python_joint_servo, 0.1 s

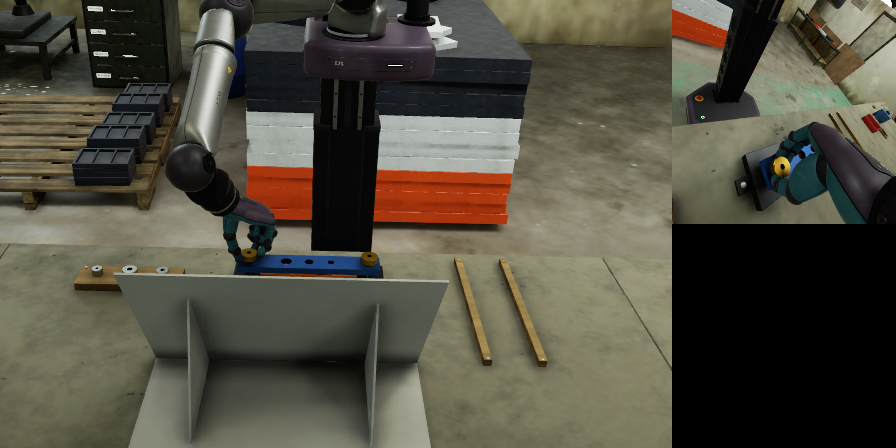R joints 45 92 51 46 143 -90 39, 533 -196 73, 0 0 -100, -64 77 0, 24, tips 15 27 124, 24 66 125, 6 67 125, -10 43 56, -22 42 51. Torso joints 864. Base. Camera 1648 -75 771, -87 3 -49, 1 100 4
arm.servo_j([0.779, 1.604, 0.892, 0.805, 2.500, -1.565, 0.679])
arm.gripper.move(0.024)
arm.move_thumb(0.015, 0.027, 0.124)
arm.move_index(0.024, 0.066, 0.125)
arm.move_middle(0.006, 0.067, 0.125)
arm.move_ring(-0.010, 0.043, 0.056)
arm.move_little(-0.022, 0.042, 0.051)
torso.move(0.864)
base.move(0.000, 0.000, 0.000)

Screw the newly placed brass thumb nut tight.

arm.servo_j([0.789, 1.606, 0.899, 0.810, 2.503, -1.550, 0.695])
arm.gripper.move(0.009)
arm.move_thumb(0.018, 0.046, 0.119)
arm.move_index(0.022, 0.058, 0.123)
arm.move_middle(0.006, 0.059, 0.122)
arm.move_ring(-0.010, 0.044, 0.056)
arm.move_little(-0.021, 0.042, 0.051)
